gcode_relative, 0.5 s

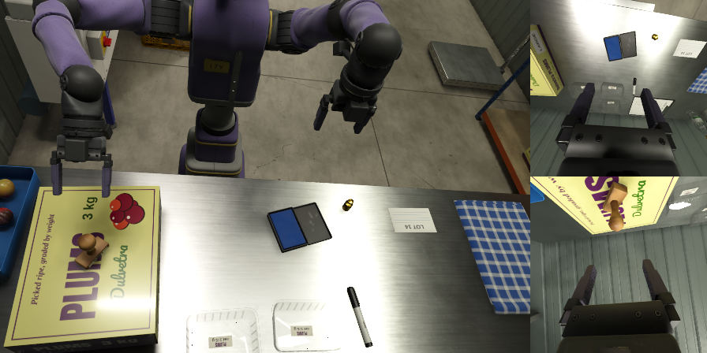R 512 -254 261, 73 0 -68, 0 100 1, 68. L 410 194 369, 0 0 -100, 0 100 0, 68. Camera 876 -58 876, -55 17 -82, 5 98 18

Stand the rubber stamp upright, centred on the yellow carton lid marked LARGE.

M2
